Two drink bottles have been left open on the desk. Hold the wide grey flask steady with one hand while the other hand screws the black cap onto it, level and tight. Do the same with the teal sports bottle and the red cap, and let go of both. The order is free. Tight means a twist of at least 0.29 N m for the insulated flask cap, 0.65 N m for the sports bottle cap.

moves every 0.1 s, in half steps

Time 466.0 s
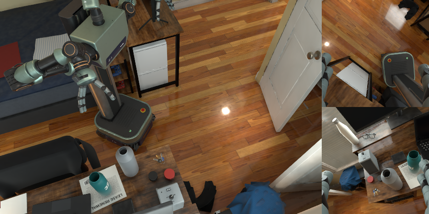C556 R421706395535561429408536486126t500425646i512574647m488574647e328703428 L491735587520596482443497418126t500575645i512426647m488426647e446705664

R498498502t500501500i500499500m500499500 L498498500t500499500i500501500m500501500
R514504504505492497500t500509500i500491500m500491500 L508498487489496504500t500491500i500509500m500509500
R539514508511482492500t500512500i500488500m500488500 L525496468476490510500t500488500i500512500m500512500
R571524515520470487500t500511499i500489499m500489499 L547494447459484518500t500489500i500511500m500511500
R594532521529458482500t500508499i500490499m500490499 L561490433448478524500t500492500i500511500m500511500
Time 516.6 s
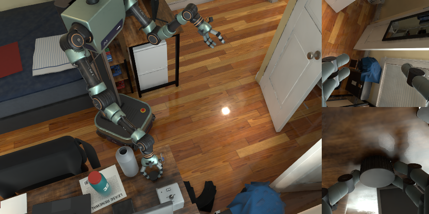C556 R471835361511590458597499523044t500471645i512534646m488531647e409759438 L566742521569563464539426445079t500549645i512453647m488452647e475762566

R500476500500502500500t500516496i500491499m500483496
R506446499499502496500m500482496
R514414498499502492500
R521390497500502488500
R520380499498502486500
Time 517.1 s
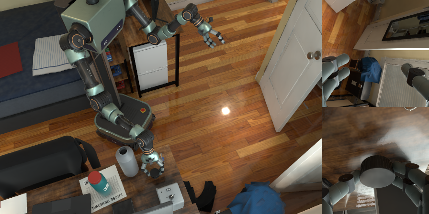C556 R474819360515589457598494521043t500471645i512532646m488530647e404760436 L566742521569563464539426445079t500549645i512453647m488452647e475762566

R516376502498502486500
R507380507498500486500
R498376510496496485500
R484376514494494487500
R471378516493494491500
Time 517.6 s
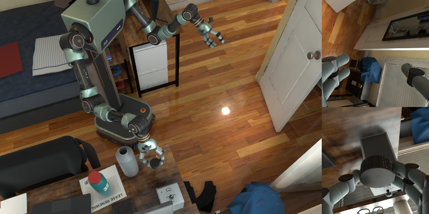C556 R476785362528584454595481523043t500471645i512532646m488530647e395758430 L566742521569563464539426445079t500549645i512453647m488452647e475762566

R455388517490492496500
R439396517490490500500
R416416509490490511500
R398438504493492517500
R393456510503502523500
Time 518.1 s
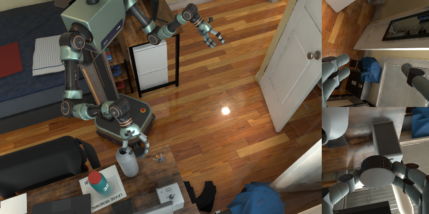C556 R457761365528582449594488532043t500471645i512532646m488530647e372746418 L566742521569563464539426445079t500549645i512453647m488452647e475762566

R394466516512510524500
R423476524517512519500
R451480529516512515500
R475488518509508507500
hold
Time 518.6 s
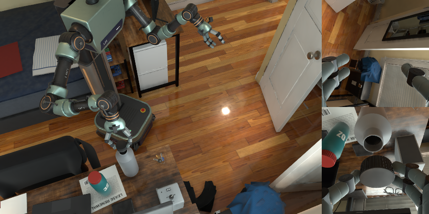C556 R439755370511590457597500524043t500471645i512532646m488530647e360731411 L566742521569563464539426445079t500549645i512453647m488452647e475762566

hold
L497496504
hold
hold
hold
R497498506
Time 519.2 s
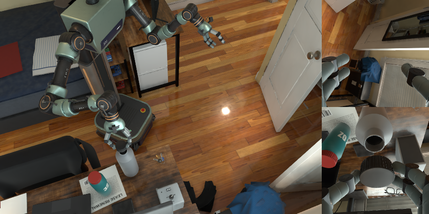C556 R439755370510590457597500523043t500471645i512532646m488530647e360730411 L566742521569563464539426445079t500549645i512453647m488452647e475762566

hold
hold
hold
R494528511492500499500
R491558521484500498500
